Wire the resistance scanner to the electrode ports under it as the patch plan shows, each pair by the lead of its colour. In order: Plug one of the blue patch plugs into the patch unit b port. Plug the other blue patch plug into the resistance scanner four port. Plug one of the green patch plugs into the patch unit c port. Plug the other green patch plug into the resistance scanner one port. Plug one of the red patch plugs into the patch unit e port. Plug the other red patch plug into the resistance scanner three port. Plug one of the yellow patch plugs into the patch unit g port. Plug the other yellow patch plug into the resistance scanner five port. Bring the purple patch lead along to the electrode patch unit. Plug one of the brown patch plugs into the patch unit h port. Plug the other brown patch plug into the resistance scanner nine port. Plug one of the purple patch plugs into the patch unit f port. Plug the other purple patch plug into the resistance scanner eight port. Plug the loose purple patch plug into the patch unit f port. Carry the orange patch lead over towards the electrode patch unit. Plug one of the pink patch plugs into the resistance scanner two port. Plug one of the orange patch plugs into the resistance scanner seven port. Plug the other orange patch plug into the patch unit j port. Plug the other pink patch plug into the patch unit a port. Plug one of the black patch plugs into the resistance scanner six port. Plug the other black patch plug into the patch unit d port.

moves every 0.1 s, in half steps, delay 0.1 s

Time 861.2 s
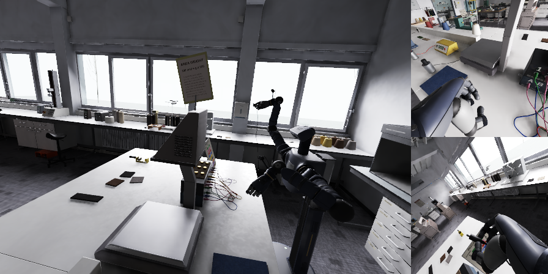C514 R611516649414538466467510594002t519534607i519557608m506544564r490543556l478542551e672570671 L572629468474588540573490568007t518469606i518437608m507456574r490460566l478461559e654609410

B500499545
B500499530
L500498504
R504502508 L498500506
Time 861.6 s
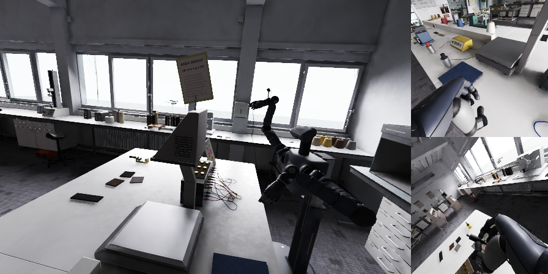C514 R600516637418538456457510590002t519534607i519557608m506544564r490543556l478542551e656569667 L582629453470588537564490576007t518469606i518437608m507456574r490460566l478461559e672609405

R502502506
hold
L500500498
hold
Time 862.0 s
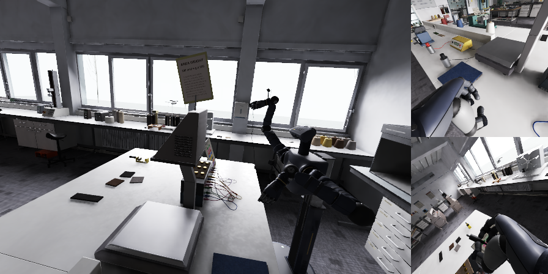C514 R600516638418538457457510590002t519534607i519557608m506544564r490543556l478542551e656570667 L581629455470588537565490576007t518469606i518437608m507456574r490460566l478461559e672609406

hold
hold
B500500500
hold
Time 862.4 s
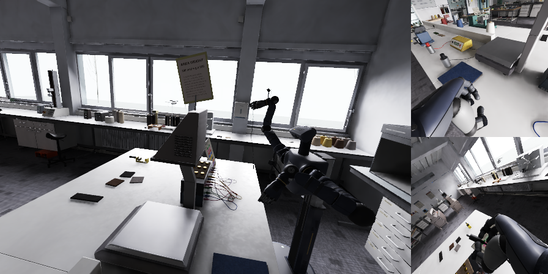C514 R600516638418538457457510590002t519534607i519557608m506544564r490543556l478542551e656570667 L581629454470588537565490576007t518469606i518437608m507456574r490460566l478461559e671609406

hold
hold
hold
hold
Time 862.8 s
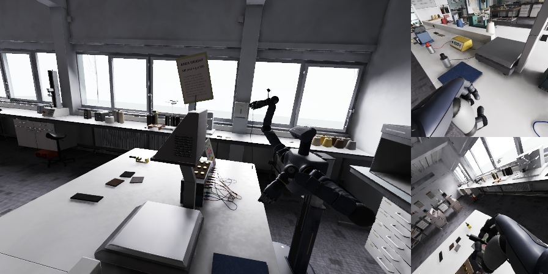C514 R600516638418538457457510590002t519534607i519557608m506544564r490543556l478542551e656570667 L581629454470588537565490576007t518469606i518437608m507456574r490460566l478461559e671609406

hold
hold
Rt499505498
hold
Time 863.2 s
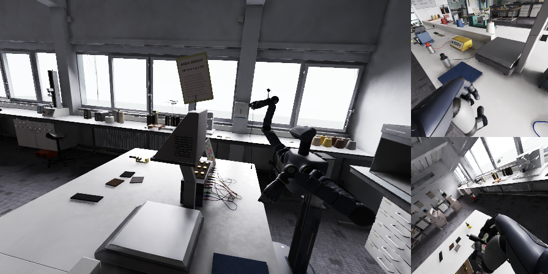C514 R600516638418538457457510590002t519534607i519557608m506544564r490543556l478542551e656570667 L581629454470588537565490576007t518469606i518437608m507456574r490460566l478461559e671609406

hold
hold
hold
hold
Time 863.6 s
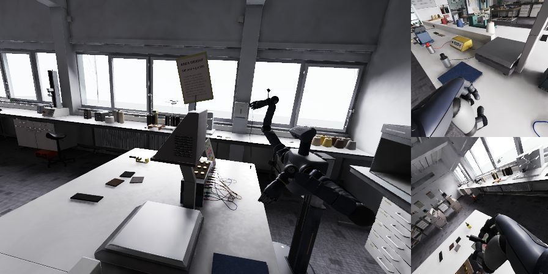C514 R600516638418538457457510590001t518534607i519557608m506544564r490543556l478542551e656570667 L581629454470588537565490576007t518469606i518437608m507456574r490460566l478461559e671609406

hold
hold
hold
hold
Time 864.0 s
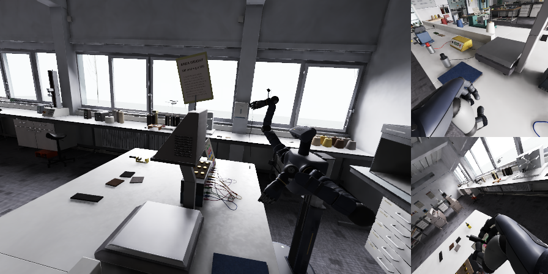C514 R600516638418538457457510590001t518534607i519557608m506544564r490543556l478542551e656570667 L581629454470588537565490576007t518469606i518437608m507456574r490460566l478461559e671609406

hold
hold
hold
hold
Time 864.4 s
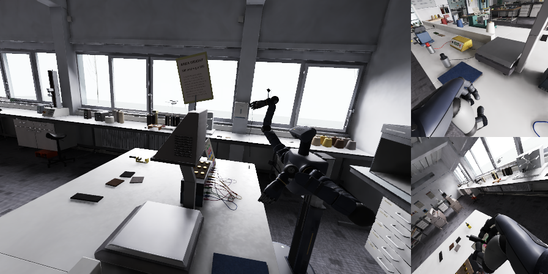C514 R600516638418538457457510590001t518534607i519557608m506544564r490543556l478542551e656570667 L581629454470588537565490576007t518469606i518437608m507456574r490460566l478461559e671609406

hold
hold
hold
hold
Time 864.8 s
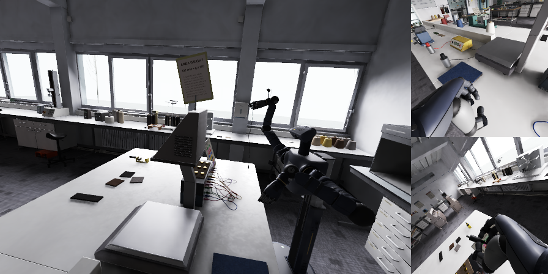C514 R600516638418538457457510590001t518534607i519557608m506544564r490543556l478542551e656570667 L581629454470588537565490576007t518469606i518437608m507456574r490460566l478461559e671609406

Rt502505498
hold
hold
hold
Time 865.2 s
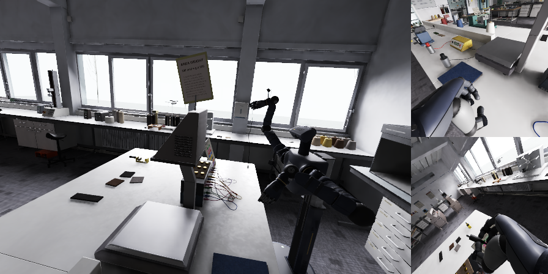C514 R600516638418538457457510590001t519534607i519557608m506544564r490543556l478542551e656570667 L581629454470588537565490576007t518469606i518437608m507456574r490460566l478461559e671609406

hold
hold
hold
hold
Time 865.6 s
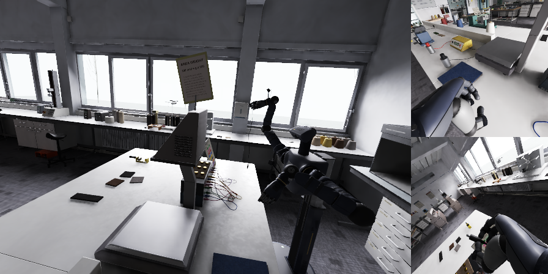C514 R600516638418538457457510590001t519534607i519557608m506544564r490543556l478542551e656570667 L581629454470588537565490576007t518469606i518437608m507456574r490460566l478461559e671609406

hold
hold
hold
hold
